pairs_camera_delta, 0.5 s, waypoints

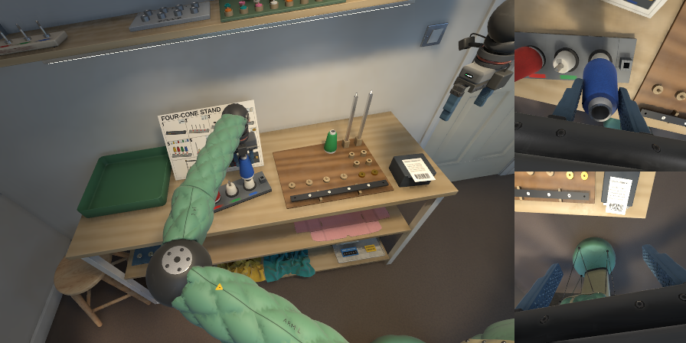R 541 -166 647, 11 66 75, 91 -36 19, 110. L -49 -39 953, 11 66 75, 98 -21 5, 46. Base. Camera 855, -11 -66 -75

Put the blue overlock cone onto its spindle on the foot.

R: position x=+0 y=+0 z=+0 | L: position x=+6 y=+33 z=+39 grip=-10 | base forward=+0 left=+0 turn_left=+0.0
